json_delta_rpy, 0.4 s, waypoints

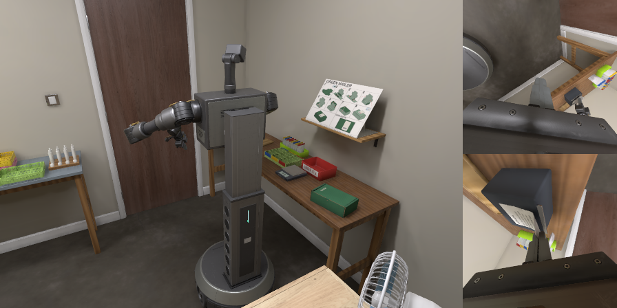R 728 -341 108, 64 -35 -68, -6 87 -50, 0. L 498 149 160, 35 -40 -85, 73 -45 51, 0. Base. Camera -1284 623 928, 82 -39 -41, -43 -90 -1

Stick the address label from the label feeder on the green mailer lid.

{"right": {"position": {"x": 1.4, "y": -19.7, "z": 54.1}, "rotation": {"roll": 0.0, "pitch": 0.0, "yaw": 0.1}}, "left": {"position": {"x": -0.4, "y": 0.1, "z": 0.3}}}
